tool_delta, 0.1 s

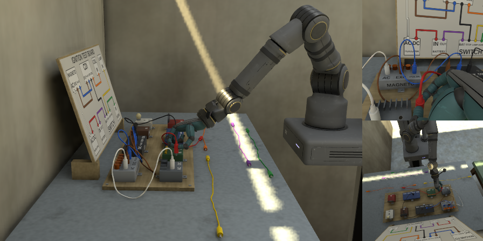R -13 390 1143, -33 77 -55, -86 -1 51, 3, tips 15 27 90, 15 48 92, 5 38 53. Base. Camera 470, 0 26 97, 100 -1 0

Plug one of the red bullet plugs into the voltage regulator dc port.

R517495521500499500497t500515491i503485490m500500501
